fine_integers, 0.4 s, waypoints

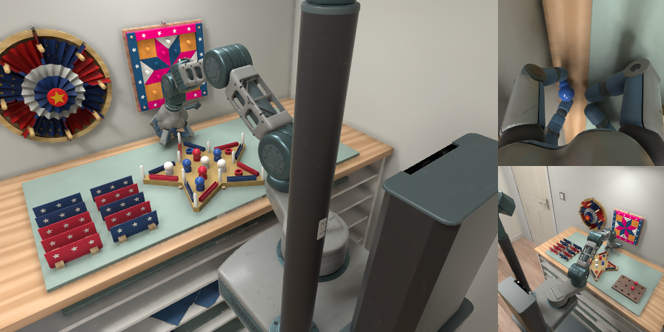R 807 -11 14, 42 2 -91, -63 73 -28, 43, tips 0 -42 159, 20 0 125, 0 21 124, -35 0 157. Base. Camera -294 425 630, 68 -49 -55, -59 -81 -1
80729,-1059,1362,-10119,25283,-1979,4326,0,-4170,15914,2041,0,12461,0,2056,12433,-3466,0,15747,0,0,0

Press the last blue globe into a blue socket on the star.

80497,-975,1372,-10135,25293,-1965,4025,0,-3967,15853,1978,0,12506,0,2034,12413,-3098,0,15684,-5,0,-4
